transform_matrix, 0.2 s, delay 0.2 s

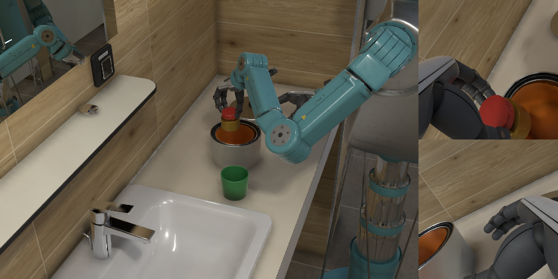R 391 -28 998, 30 88 -38, 94 -33 -1, 66, tips 15 6 124, 21 88 125, 4 88 125. L 476 169 1092, 0 0 -100, -95 31 0, 44, tips 14 -17 124, 22 -75 125, 4 -76 126. Base. Camera -221 1474 1960, 43 -72 -55, -87 -50 -3
right matrix: 0.129 0.944 0.305 0.391 0.352 -0.331 0.875 -0.028 0.927 -0.005 -0.375 0.998; gripper: 0.066; thumb: 0.015 0.006 0.124; index: 0.021 0.088 0.125; middle: 0.004 0.088 0.125
left matrix: -0.308 -0.951 -0.003 0.476 -0.951 0.308 -0.001 0.169 0.002 0.003 -1.000 1.092; gripper: 0.044; thumb: 0.014 -0.017 0.124; index: 0.022 -0.075 0.125; middle: 0.004 -0.076 0.126
base: 0.000 0.000 0.000

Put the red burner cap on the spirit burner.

right matrix: 0.130 0.944 0.305 0.391 0.353 -0.331 0.875 -0.028 0.926 -0.006 -0.376 0.998; gripper: 0.067
left matrix: -0.077 -0.997 -0.002 0.435 -0.997 0.077 -0.002 0.073 0.002 0.001 -1.000 1.089; gripper: 0.028; thumb: 0.018 -0.049 0.115; index: 0.020 -0.054 0.120; middle: 0.005 -0.063 0.122
